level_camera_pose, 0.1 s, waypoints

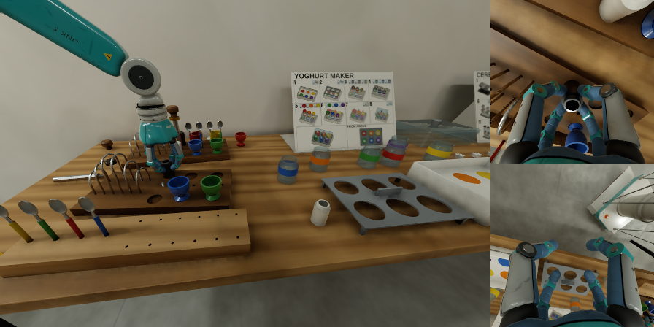R 400 93 73, 0 100 1, -92 -1 39, 59, tips 0 -36 123, 36 0 123, 0 36 123, -36 0 123. L -210 232 389, 0 100 0, 24 0 97, 24, tips 0 19 121, 19 0 121, 0 -18 120, -18 0 121. Base. Head 24 30. Camera 285, 0 50 87, 100 0 0
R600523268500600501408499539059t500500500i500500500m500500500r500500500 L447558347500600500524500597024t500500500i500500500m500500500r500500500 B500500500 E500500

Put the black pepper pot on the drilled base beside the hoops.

L448555347498600501524500597009t500490495i484500492m500515492r516500492
